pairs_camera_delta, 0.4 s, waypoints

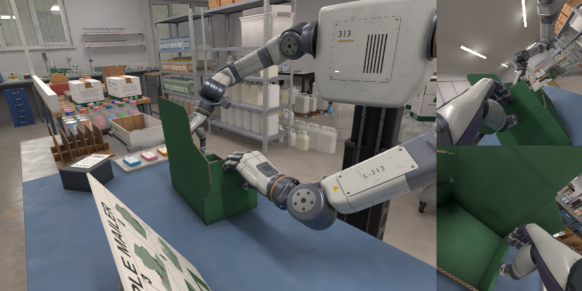R -84 32 887, 7 94 34, -84 24 -48, 48, tips 15 16 125, 21 79 126, 4 79 125, -12 79 122, -27 81 109. L 55 74 669, -44 32 84, 37 92 -16, 29, tips 14 -25 124, 21 -69 126, 4 -69 125, -13 -69 121, -27 -71 109. Base. Camera 428, -5 -94 -35

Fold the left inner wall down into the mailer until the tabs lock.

R: position x=+0 y=+13 z=+7 rotation rx=-0.4 ry=+0.1 rz=+0.3 grip=-1 thumb thumb_x=+3 thumb_y=-1 thumb_z=+1 index index_x=+0 index_y=+0 index_z=-1 middle middle_x=+1 middle_y=+0 middle_z=+0 ring ring_x=+0 ring_y=+0 ring_z=+0 little little_x=+0 little_y=+0 little_z=+0 | L: position x=-13 y=+3 z=+12 rotation rx=+7.7 ry=+13.4 rz=+2.5 grip=+6 thumb thumb_x=+1 thumb_y=+2 thumb_z=+0 index index_x=+0 index_y=-4 index_z=+0 middle middle_x=+0 middle_y=-2 middle_z=+0 ring ring_x=+0 ring_y=-2 ring_z=+0 little little_x=+0 little_y=-2 little_z=+0 | base forward=+0 left=+0 turn_left=+0.0
